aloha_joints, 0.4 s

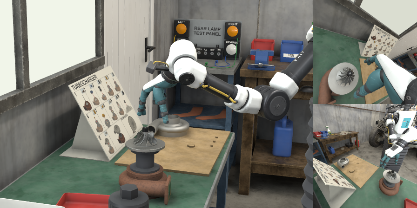R joints 40 -1 78 -37 -102 60, 560 -318 231, 1 0 -100, 30 -95 0, 96, tips 15 -10 124, 24 102 126, 6 102 126, -10 40 66, -21 39 59. Torso joints 442. Base. Camera 1161 1075 655, -39 -89 -25, -92 40 2
[0.697, -0.024, 1.360, -0.652, -1.782, 1.053, 1.00, 0.015, -0.010, 0.124, 0.024, 0.102, 0.126, 0.006, 0.102, 0.126, -0.010, 0.040, 0.066, -0.021, 0.039, 0.059, 0.442, 0.000, 0.000, 0.000]

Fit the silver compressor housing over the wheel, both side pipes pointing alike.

[0.553, 0.181, 1.518, -0.488, -1.834, 1.161, 0.98, 0.015, -0.008, 0.125, 0.024, 0.102, 0.126, 0.006, 0.101, 0.126, -0.010, 0.041, 0.065, -0.021, 0.039, 0.058, 0.442, 0.000, 0.000, 0.000]
